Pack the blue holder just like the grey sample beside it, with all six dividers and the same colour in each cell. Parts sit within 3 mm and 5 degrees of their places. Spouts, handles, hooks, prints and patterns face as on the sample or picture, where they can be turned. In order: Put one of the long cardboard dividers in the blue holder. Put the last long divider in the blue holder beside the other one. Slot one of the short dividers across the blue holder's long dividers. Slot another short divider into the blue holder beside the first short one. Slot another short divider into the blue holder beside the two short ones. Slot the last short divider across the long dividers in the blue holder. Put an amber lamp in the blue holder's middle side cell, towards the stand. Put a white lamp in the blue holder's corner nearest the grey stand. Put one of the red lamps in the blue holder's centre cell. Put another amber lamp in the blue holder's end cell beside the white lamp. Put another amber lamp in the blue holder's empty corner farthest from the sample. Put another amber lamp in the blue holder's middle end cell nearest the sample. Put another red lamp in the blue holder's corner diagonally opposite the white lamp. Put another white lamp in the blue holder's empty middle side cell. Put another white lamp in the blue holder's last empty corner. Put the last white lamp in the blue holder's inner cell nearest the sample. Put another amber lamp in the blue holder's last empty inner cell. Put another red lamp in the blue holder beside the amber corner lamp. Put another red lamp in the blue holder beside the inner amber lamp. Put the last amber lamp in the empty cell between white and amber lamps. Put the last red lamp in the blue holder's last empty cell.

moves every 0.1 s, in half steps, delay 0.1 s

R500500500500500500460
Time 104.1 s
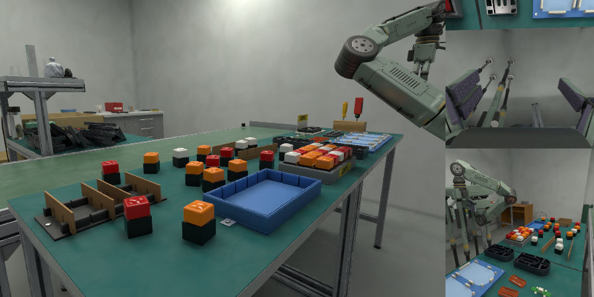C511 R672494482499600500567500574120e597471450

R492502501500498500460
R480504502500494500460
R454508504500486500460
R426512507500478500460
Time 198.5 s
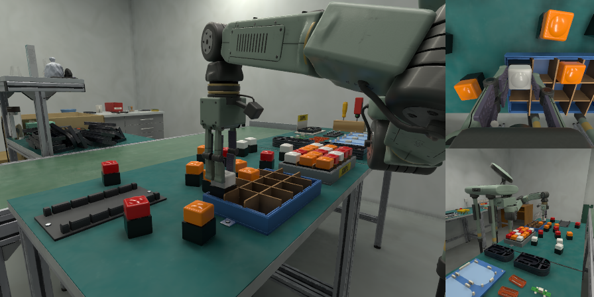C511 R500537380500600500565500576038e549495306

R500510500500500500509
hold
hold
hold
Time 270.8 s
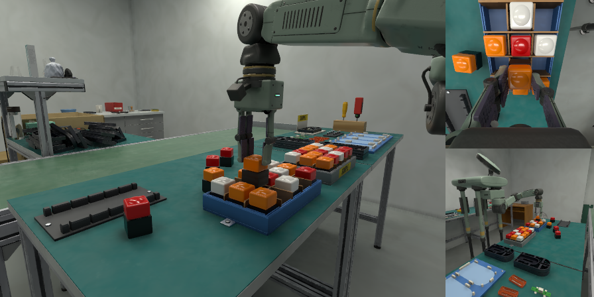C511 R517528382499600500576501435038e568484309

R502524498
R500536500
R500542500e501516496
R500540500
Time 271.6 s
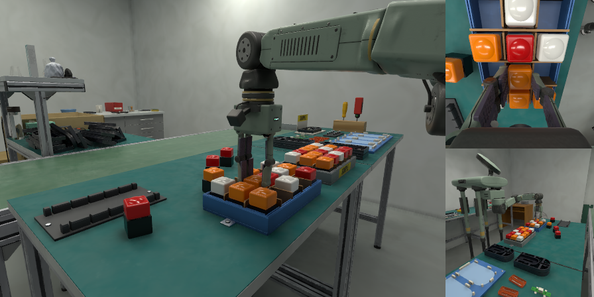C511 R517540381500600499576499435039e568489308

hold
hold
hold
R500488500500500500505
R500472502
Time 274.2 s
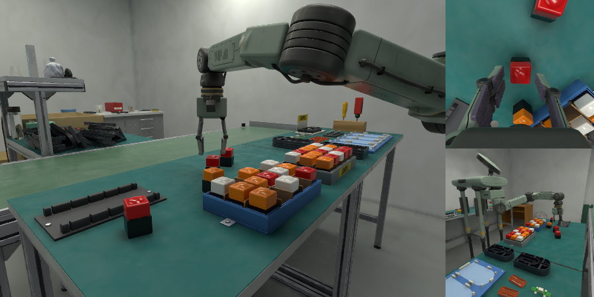C511 R492537437500600500600500500052e535480358

R500514498
R500508500
hold
hold
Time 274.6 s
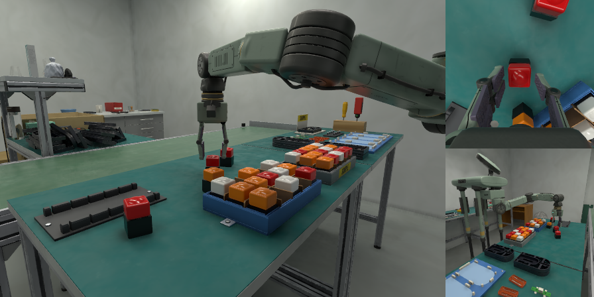C511 R492540437500600500600500499052e535482357

R500500500500500500460
R500500500500500500460
R500500500500500500460
R500500500500500500460
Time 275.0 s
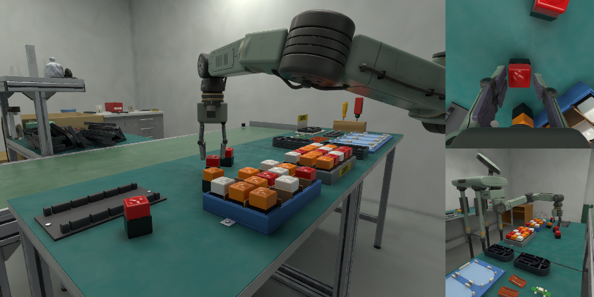C511 R492540437500600500600500499041e535482357

R500500500500500500461
hold
hold
hold
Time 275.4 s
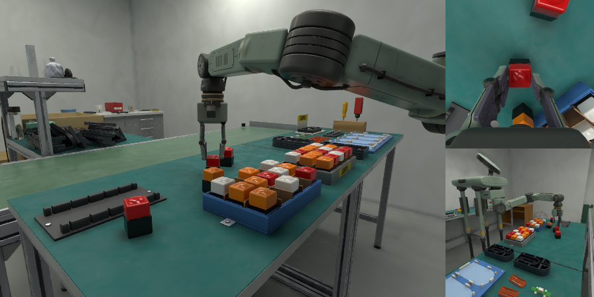C511 R492540437500600500600500499038e535482357

hold
hold
R500486498
R502468498
R504440491500502500500e513468494
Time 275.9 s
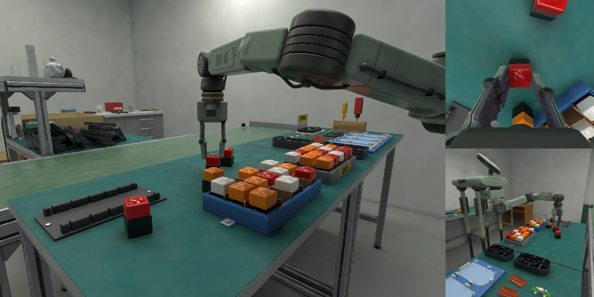C511 R492539437500600500600500499038e535482357

R511418480500506502500e520456484
R521410460502512502500e528456462
R534414441502518502500e534462443
R543434423502524502500e541474423
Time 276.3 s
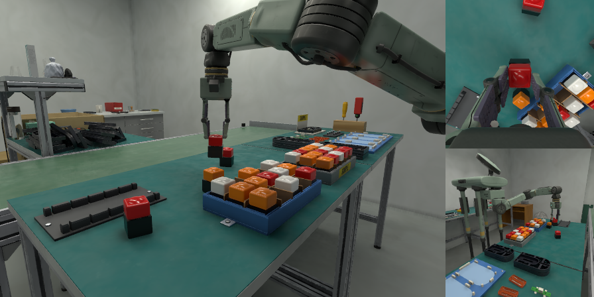C511 R495522431499600501600501493038e539474353

R549450410500528502500e549486410
R554470403500530502500e554500405
R555482401501530504500e559510402
R555494399503532504500e566520403
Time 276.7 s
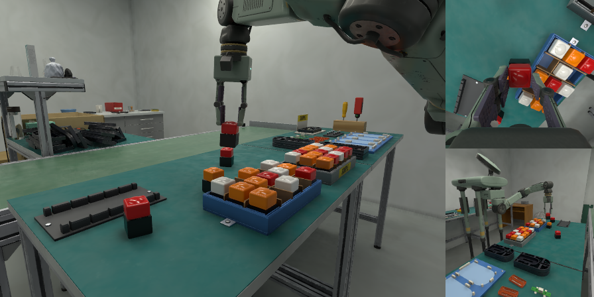C511 R506512412496600503596505473038e549470335

R555498401500532502500e569526408
R555502401500532502500e572536414
R557502398501532504500e578540417
R555508401501530504500e592530422
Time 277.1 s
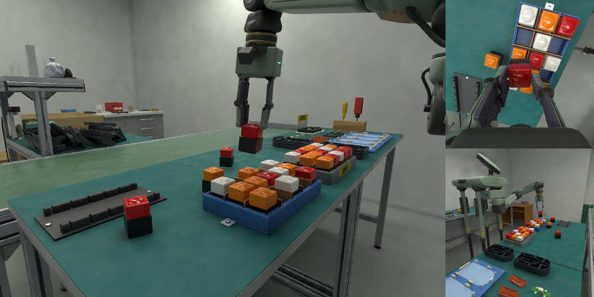C511 R518512391493600506587509452038e564476315

R552520405499530504500e601520431
R538548430498522502500e578534447
R521570460500512500500e545548466
R507564484e517540483
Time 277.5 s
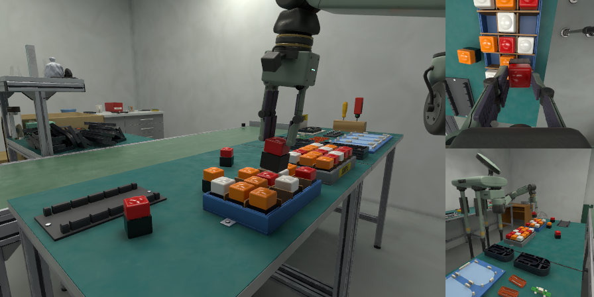C511 R527519374491599507577511437038e583483301

R503542495500502500500e508526490
R502520500
hold
hold
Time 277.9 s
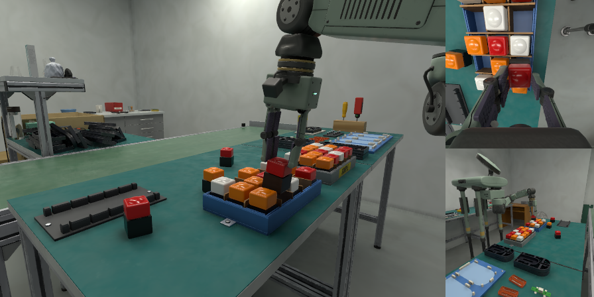C511 R528527373492599508576511436038e585489298

hold
R500504498
R499510496498498500500
R499522496
R500534498
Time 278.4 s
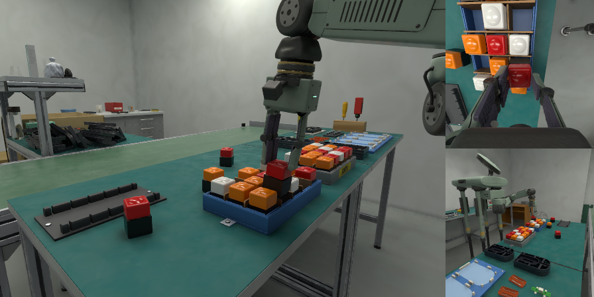C511 R528528372492599507576511436038e586489298

R500538500
R500536502e503516495
R498528502e502508498
R498520500
